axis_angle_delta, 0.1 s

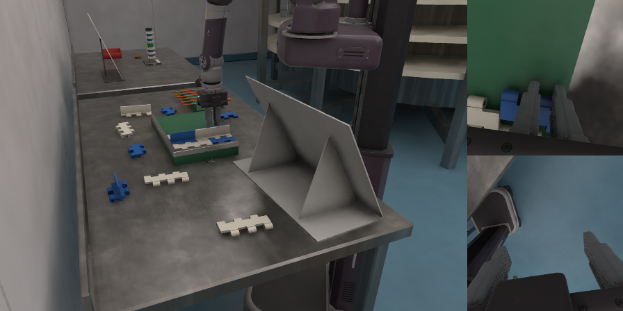R 185 -525 376, 0 0 -100, 0 -100 0, 94. L 371 -33 47, 0 0 -100, -82 -57 0, 18. Base. Camera 41 1126 520, 19 -88 -44, -98 -22 0

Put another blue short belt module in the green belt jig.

right position: 0.0 0.0 0.0
left position: -0.4 0.8 -0.1; rotation: 0.89 0.03 -0.46 0.1; gripper: 0.0
base: 0.0 0.0 0.0
